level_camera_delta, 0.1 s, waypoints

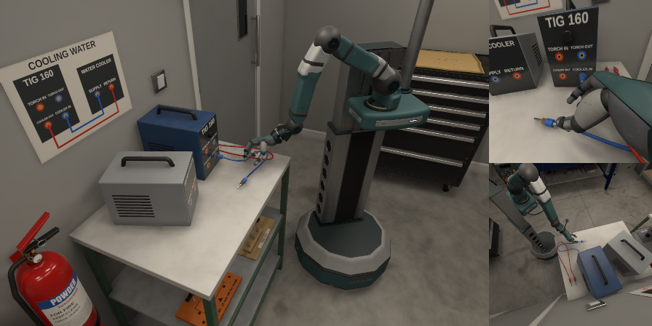R 5 795 1100, -41 67 -62, -86 -5 51, 20, tips 15 23 125, 15 71 126, 6 43 74. Base. Camera 1725, -2 59 81, 100 3 0

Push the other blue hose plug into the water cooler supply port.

R500501497500501499501t500500500i499500499m500500499 B556498457
